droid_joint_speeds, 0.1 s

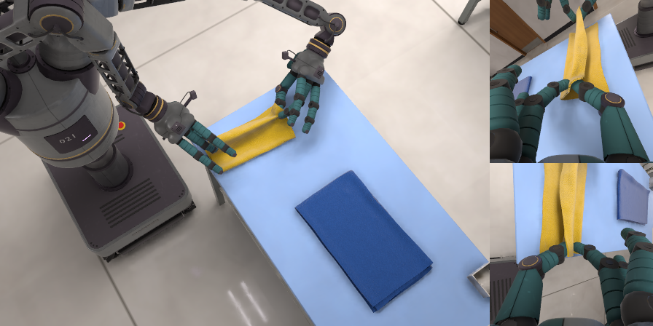R joints -65 76 -6 121 25 -42 29, 408 388 865, 49 43 -76, 84 0 54, 0, tips 0 -14 232, 37 124 232, 0 14 236, -37 124 232. L joints 93 87 76 48 142 -96 112, 436 679 861, 31 -82 -49, -84 0 -54, 0, tips 0 15 232, 37 -125 232, 0 -13 236, -37 -124 232. Torso joints 212. Camera 1093 177 2396, -34 17 -93, 54 84 -5

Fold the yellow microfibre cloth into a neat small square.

[0.08, -0.23, -0.07, 0.04, -0.07, 0.17, -0.08, 1.00, 0.000, 0.000, 0.000, 0.000, 0.000, 0.000, 0.000, 0.000, 0.000, 0.000, 0.000, 0.000, -0.03, -0.09, 0.03, 0.12, 0.07, 0.04, 0.15, 1.00, 0.000, 0.000, 0.000, 0.000, 0.000, 0.000, 0.000, 0.000, 0.000, 0.000, 0.000, 0.000, 0.000]
